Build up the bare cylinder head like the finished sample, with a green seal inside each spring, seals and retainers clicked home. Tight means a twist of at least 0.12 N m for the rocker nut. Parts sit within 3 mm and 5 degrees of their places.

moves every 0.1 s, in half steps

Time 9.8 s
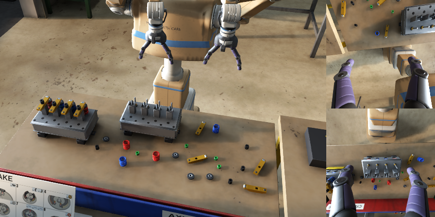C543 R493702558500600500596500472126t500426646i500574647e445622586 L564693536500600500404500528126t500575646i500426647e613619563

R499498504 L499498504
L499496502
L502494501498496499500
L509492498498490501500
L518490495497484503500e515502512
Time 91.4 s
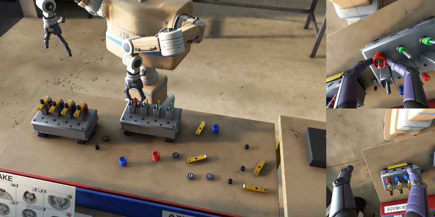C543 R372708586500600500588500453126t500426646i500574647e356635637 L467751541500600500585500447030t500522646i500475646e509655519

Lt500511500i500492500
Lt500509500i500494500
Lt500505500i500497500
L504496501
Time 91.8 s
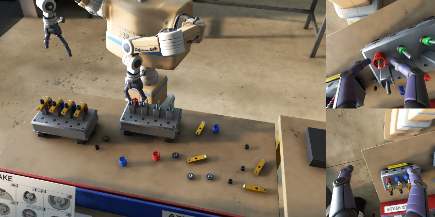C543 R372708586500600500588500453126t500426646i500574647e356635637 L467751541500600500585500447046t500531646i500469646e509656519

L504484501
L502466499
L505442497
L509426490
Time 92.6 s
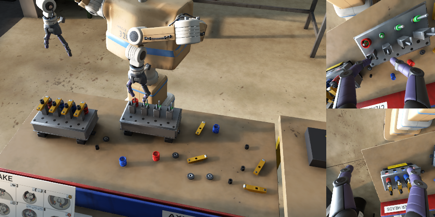C543 R373708586500600500588500453126t500426646i500574647e356635637 L474733525500600501582501443046t500531646i500469646e524644519

L544526400499522498500
L544538400498524499500
L545546404498524501500
L544550406498522501500
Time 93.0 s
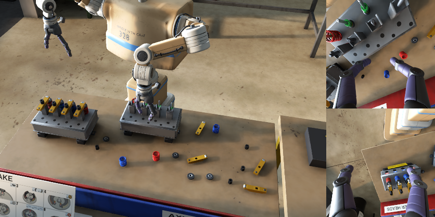C543 R372708586500600500588500453126t500426646i500574647e356635637 L483742504500600501571501430046t500531646i500469646e532650516

L542556408498522499500
L539558411498522499500
L536564414496520499500e495564482
L533566424496514501500e492570483
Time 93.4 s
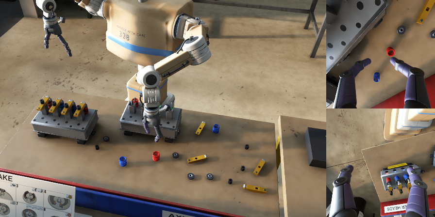C543 R372708586500600500588500453126t500426646i500574647e356635637 L490755485500600501560501420046t500531646i500469646e533659512

L528560443
L519548462
L509530482e486532496
L502512494498500499500e490524497
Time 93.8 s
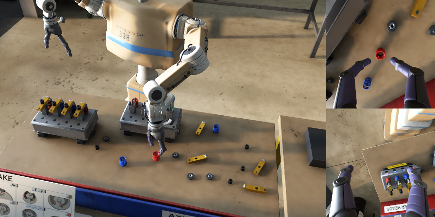C543 R373708586500600500588500453126t500426646i500574647e356635637 L494763478500600500559500419046t500531646i500469646e531669510

Le494514498
hold
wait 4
L501498504
hold
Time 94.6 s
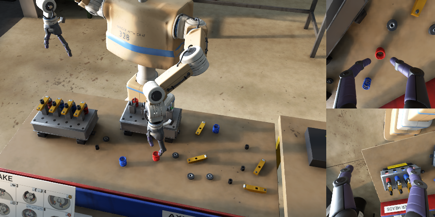C543 R373708586500600500588500453126t500426646i500574647e356635637 L493764478500600500559500419046t500531646i500469646e531670510

hold
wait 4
L501510502
L503524505500502500500
L503534503
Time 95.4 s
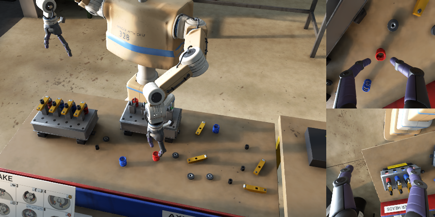C543 R373708586500600500588500453126t500426646i500574647e356635637 L493766478500600500559500419046t500531646i500469646e531672510

L501536502
L501532502
L501524502
L501512502
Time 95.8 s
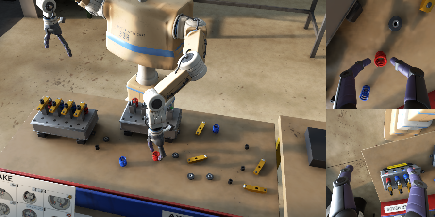C543 R373708586500600500588500453126t500426646i500574647e356635637 L494773478500600500558500419046t500531646i500469646e530676510

hold
L501498502
L501498502
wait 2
Lt500495500i500505500
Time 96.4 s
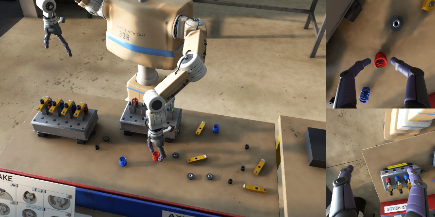C543 R373708586500600500588500453126t500426646i500574647e356635637 L494774478500600500558500419045t500531646i500469646e530677510

hold
Lt500495500
Lt500495500i500504500
Lt500495500i500504500
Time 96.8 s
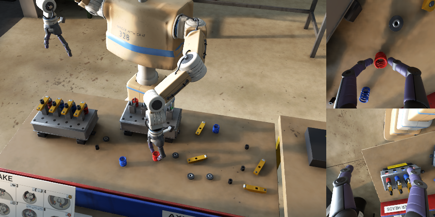C543 R373708586500600500588500453126t500426646i500574647e356635637 L494774478500600500558500419032t500524646i500475646e530677510

Lt500495500i500504500
Lt500495500i500504500
Lt500497499i500504499
Lt500492497i500513496
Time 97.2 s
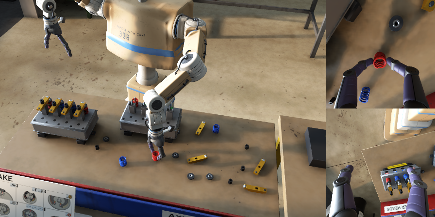C543 R373708586500600500588500453126t500426646i500574647e356635637 L494774478500600500558500419028t500521646i500476647e530677510

Lt500487494i500521492
L501494502t500486494i500523491
L501484504t500485495
L502468509
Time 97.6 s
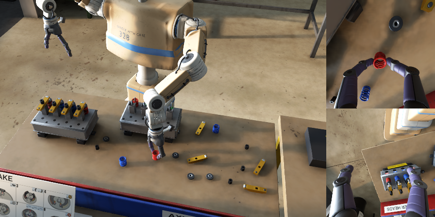C543 R373708586500600500588500453126t500426646i500574647e356635637 L493773478500600500558500419026t500520645i500478646e530676510

L504446518
L502428530
L503414542
L503402549e528438510
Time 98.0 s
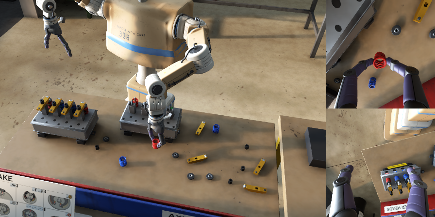C543 R373708586500600500588500453126t500426646i500574647e356635637 L494757485500600499558500419026t500520646i500478646e536668510

L503398551e523434515
L502400552502502499500e518430519
L503402551e512424526
L503406549e509426529
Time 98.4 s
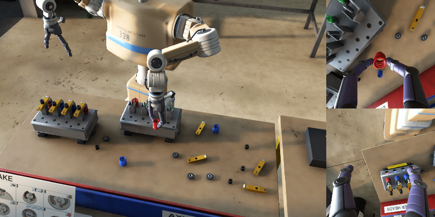C543 R373708586500600500588500453126t500426646i500574647e356635637 L494737495500600499557499418026t500520646i500478646e542652514

L504420540e508444525
L502440532e502456521
L502466517e496470515
L502484509e495484509
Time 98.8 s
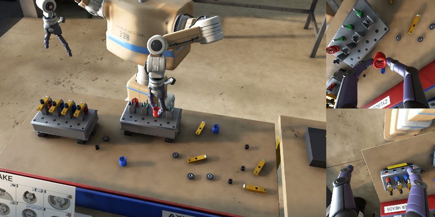C543 R373708586500600500588500453126t500426646i500574647e356635637 L494727500500600500557500418025t500520646i500478646e543642519

Le495494503
hold
hold
hold
B498500505
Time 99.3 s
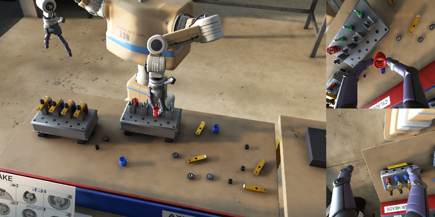C543 R373708586500600500588500453126t500426646i500574647e356635637 L495726500500600500557500418025t500520646i500478646e543641520

B494499519
B489498536
B485497546
B485498544
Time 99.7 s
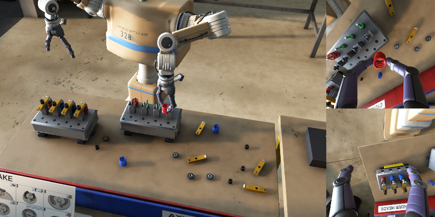C543 R377708580500600500592500461126t500426646i500574647e356635630 L506726506500600500564500423025t500520646i500478646e553641530

B490499531
hold
hold
hold
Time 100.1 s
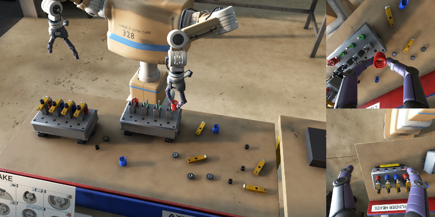C543 R381708577500600500594500466126t500426646i500574647e357635625 L514727510500600500568500427025t500520646i500478646e559642536

hold
hold
hold
hold
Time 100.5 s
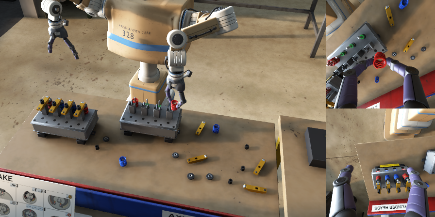C543 R381708578500600500594500466126t500426646i500574647e357635626 L514726510500600500568500427025t500520646i500478646e559641536

hold
L501496513
L498494529
L495496548
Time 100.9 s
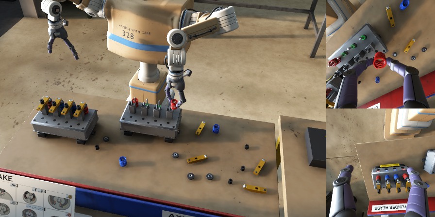C543 R381708577500600500594500466126t500426646i500574647e357635626 L513726512500600500568500427025t500520646i500478646e560641537

L493500564
L492510576
L492522576
L494532561
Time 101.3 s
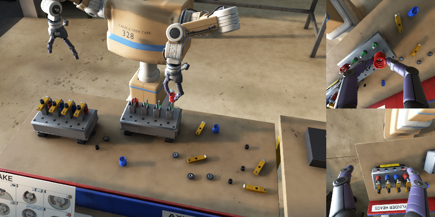C543 R381708578500600500594500466126t500426646i500574647e357635626 L512729527500600499568499427025t500520646i500478646e562642537

L498532539
L499522520
L500510508
hold
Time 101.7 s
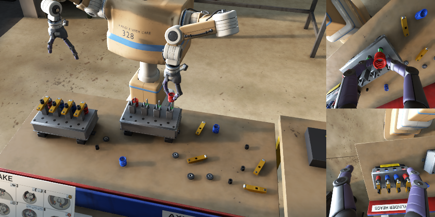C543 R381708577500600500594500466126t500426646i500574647e357635626 L511734532500600500568500427025t500520646i500478646e561644535

hold
hold
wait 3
L502500501
L504506499
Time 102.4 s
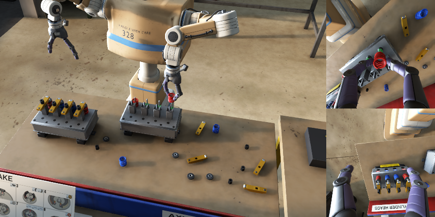C543 R381708577500600500594500466126t500426646i500574647e357635626 L511735532500600500568500427025t500520646i500478646e561644535

L504510501e499502498
L502514501
L501522502
L501532502
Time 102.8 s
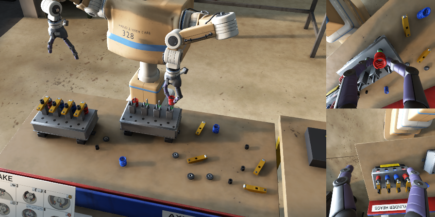C543 R381708577500600500594500466126t500426646i500574647e357635626 L511739531500600500568500427025t500520646i500478646e560646534

L501538502
L501540502
L501538502
L501534502
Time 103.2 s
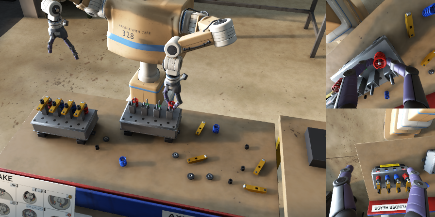C543 R381708577500600500594500466126t500426646i500574647e357635626 L511748531500600500568500427025t500520646i500478646e559651531

L501524502
L501512502
L501504502
hold
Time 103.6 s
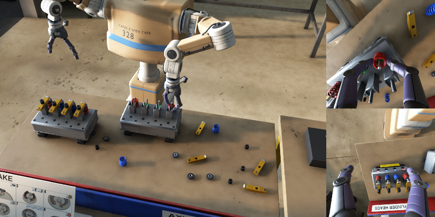C543 R381708577500600500594500466126t500426646i500574647e357635626 L511751532500600500568500427025t500520646i500478646e558654530

hold
Lt500493498i500512497
Lt500499500i500501500
Lt500502500i500498500
Lt500504500i500496500
Lt500510500i500492500
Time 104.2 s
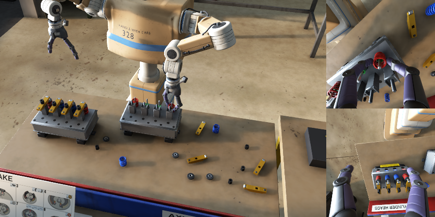C543 R381708577500600500594500466126t500426646i500574647e357635626 L511751531500600500568500427030t500522646i500475646e558654530

Lt500509500i500492500
Li500497500
hold
L499492502
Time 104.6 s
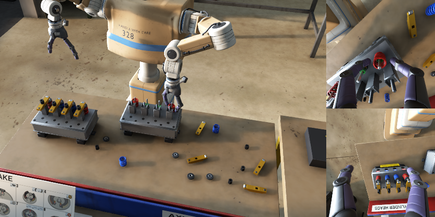C543 R381708577500600500594500466126t500426646i500574647e357635626 L511751531500600500568500427046t500531646i500469646e558654530

L501480502
L506460500
L515440500e523462521
L536444495e545466527
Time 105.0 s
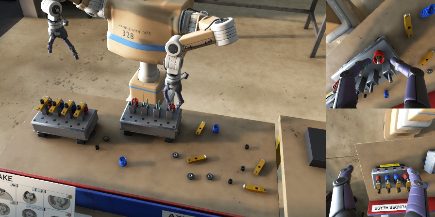C543 R381708577500600500594500466126t500426646i500574647e357635626 L513743531500600500568500427045t500531646i500469646e561649533

L569466490500502500500e571490530
L592496484e586516528
L598520481e584532527
L598536483e578540527
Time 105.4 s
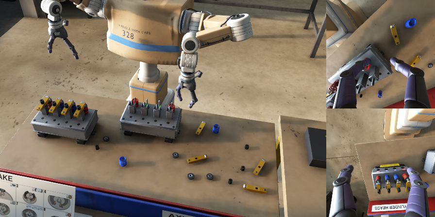C543 R381708577500600500594500466126t500426646i500574647e357635626 L529741528499600500568501426045t500532646i500469646e578651539

L592542484
L591544485498502499500
L589548485
L587550486
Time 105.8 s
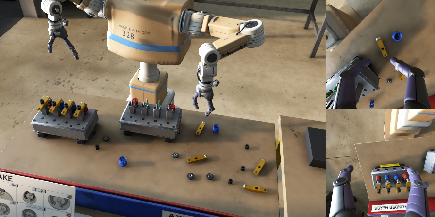C543 R381708577500600500594500466126t500426646i500574647e357635626 L549751524499600500567501426045t500532646i500469646e593662546

L583550485
L570546488499502498500
L552540491e519538515
L532528496
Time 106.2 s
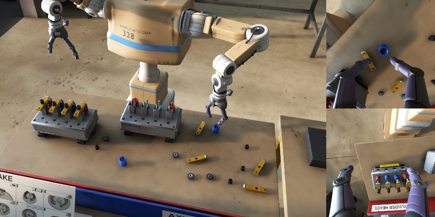C543 R381708577500600500594500466126t500426646i500574647e357635626 L563761521499600500566501425045t500532646i500469646e601671552

L517512498
L504500499
hold
hold
hold
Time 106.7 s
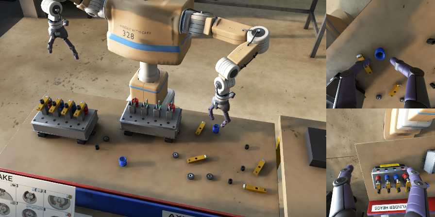C543 R381708577500600500594500466126t500426646i500574647e357635626 L566764520500600500566500425045t500532646i500469646e602673553

hold
hold
L497496503
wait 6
L499510502
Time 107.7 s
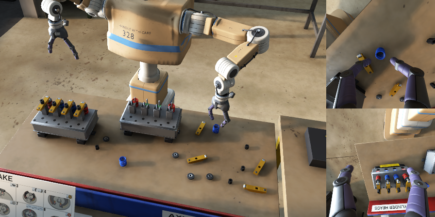C543 R381708577500600500594500466126t500426646i500574647e357635626 L566764521500600500566500425045t500532646i500469646e602673553

L499524502500498500500e494514490
L501534504e496518493
L501538504e492518490
L499530502e494516490
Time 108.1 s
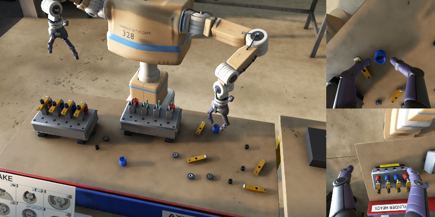C543 R381708577500600500594500466126t500426646i500574647e357635626 L566770521500600500567500426045t500532646i500469646e601676552

L499520502
L499512502
L499504504
hold
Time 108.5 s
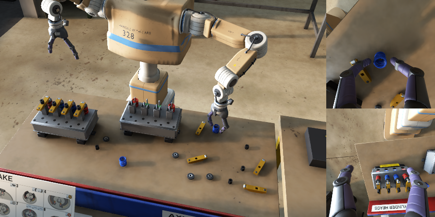C543 R381708577500600500594500466126t500426646i500574647e357635626 L566774521500600500567500426045t500532646i500469646e600677551

hold
hold
Lt500495500i500505500
hold
Lt500495500
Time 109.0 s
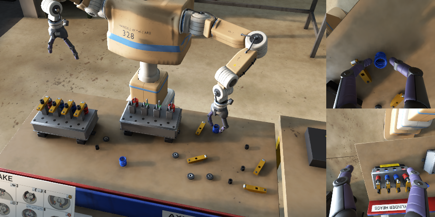C543 R381708577500600500594500466126t500426646i500574647e357635626 L566774521500600500567500426038t500528646i500473646e600677551

Lt500495500i500504500
Lt500495500i500504500
Lt500495500i500504500
Lt500495500i500504500
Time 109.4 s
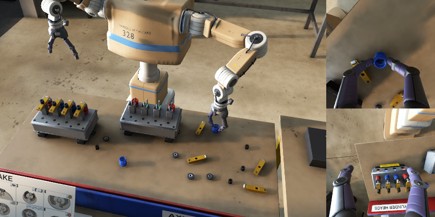C543 R381708577500600500594500466126t500426646i500574647e357635626 L566774521500600500567500426028t500522646i500477647e600677551

Lt500499500i500501500
Lt500494498i500510497
Lt500488495i500518493
L499496502t500485494i500523491
L498484501
L495468503t500485495
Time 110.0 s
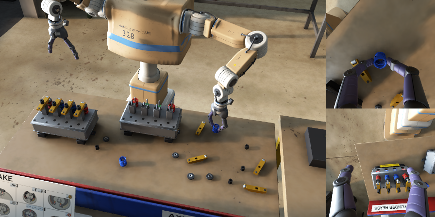C543 R381708577500600500594500466126t500426646i500574647e357635626 L566774521500600500567500426025t500520646i500478646e601677551

L488448505
L478430506t500485494
L460420510
L442416513500498500500
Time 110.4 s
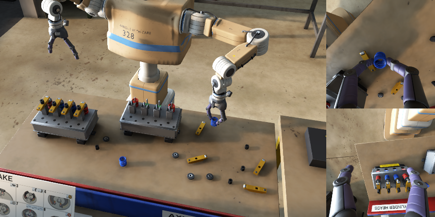C543 R381708577500600500594500466126t500426646i500574647e357635626 L561761522500600499567500426025t500520646i500478646e601674552

L429422516e463448467
L422430518502496499500e449434459
L416434519e439430458
L412444519502496501500e431430463
